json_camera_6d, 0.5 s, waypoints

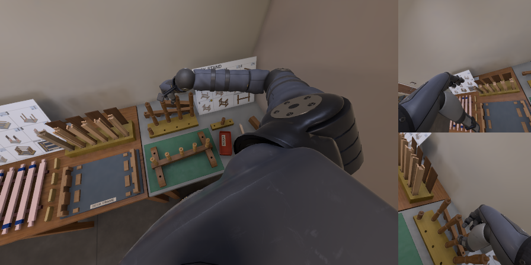R -142 -156 700, -5 43 90, -72 -64 27, 9, tips 14 30 124, 15 65 125, 7 44 74, -10 40 66, -22 39 59. L -499 -71 249, 0 48 88, 65 67 -36, 96, tips 15 12 123, 21 -106 124, 4 -106 125, -13 -107 122, -28 -104 102. Base. Head -41 62. Camera 801, 0 -48 -88
{"right": {"position": [-0.142, -0.156, 0.700], "rotation": [-0.695, 0.632, -0.343, -0.717, -0.644, 0.267], "gripper": 0.009, "thumb": [0.014, 0.030, 0.124], "index": [0.015, 0.065, 0.125], "middle": [0.007, 0.044, 0.074], "ring": [-0.010, 0.040, 0.066], "little": [-0.022, 0.039, 0.059]}, "left": {"position": [-0.499, -0.071, 0.249], "rotation": [0.758, -0.574, 0.311, 0.653, 0.666, -0.361], "gripper": 0.096, "thumb": [0.015, 0.012, 0.123], "index": [0.021, -0.106, 0.124], "middle": [0.004, -0.106, 0.125], "ring": [-0.013, -0.107, 0.122], "little": [-0.028, -0.104, 0.102]}, "base": [0.000, 0.000, 0.000], "head": [-0.710, 1.074]}

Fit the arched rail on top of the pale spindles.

{"right": {"position": [-0.193, -0.180, 0.727], "rotation": [-0.538, 0.739, -0.406, -0.840, -0.512, 0.180], "gripper": 0.009, "thumb": [0.014, 0.030, 0.124], "index": [0.015, 0.064, 0.125], "middle": [0.006, 0.044, 0.074], "ring": [-0.010, 0.040, 0.066], "little": [-0.021, 0.039, 0.059]}, "left": {"position": [-0.499, -0.071, 0.249], "rotation": [0.758, -0.574, 0.310, 0.652, 0.666, -0.362], "gripper": 0.096, "thumb": [0.015, 0.012, 0.123], "index": [0.021, -0.106, 0.124], "middle": [0.004, -0.106, 0.125], "ring": [-0.013, -0.107, 0.122], "little": [-0.028, -0.104, 0.102]}, "base": [0.000, 0.000, 0.001], "head": [-0.708, 1.073]}
